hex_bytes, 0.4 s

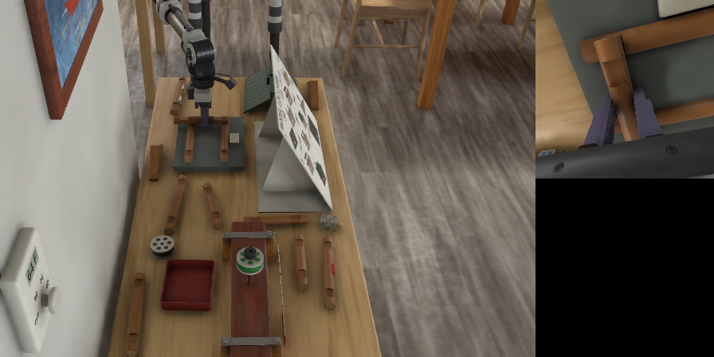R -157 1052 1586, 2 100 0, 4 -1 -100, 22. Base. Camera 1094, 2 63 78, 100 -3 0

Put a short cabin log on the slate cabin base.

8E38027F5800800800FFF800800800
